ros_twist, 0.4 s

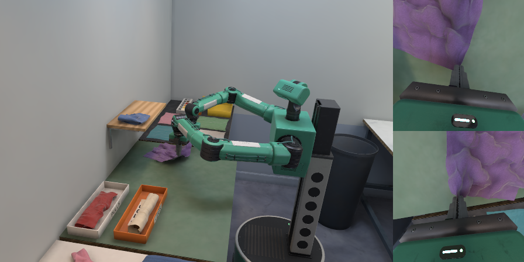R 644 -119 885, 0 1 -100, 100 -1 0, 3. L 678 77 884, 1 -1 -100, -98 19 -1, 0. Base. Camera 316 1724 1754, 14 -91 -39, -98 -18 5

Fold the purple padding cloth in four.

right_twist: {linear: {x: -0.031, y: -0.001, z: 0.084}, angular: {x: 0.00, y: -0.01, z: 0.12}}
right_gripper: {position: 0.004}
left_twist: {linear: {x: -0.099, y: 0.013, z: 0.084}, angular: {x: 0.00, y: -0.02, z: 0.38}}
left_gripper: {position: 0.001}
cmd_vel: {linear: {x: 0.000, y: 0.000}, angular: {z: 0.000}}
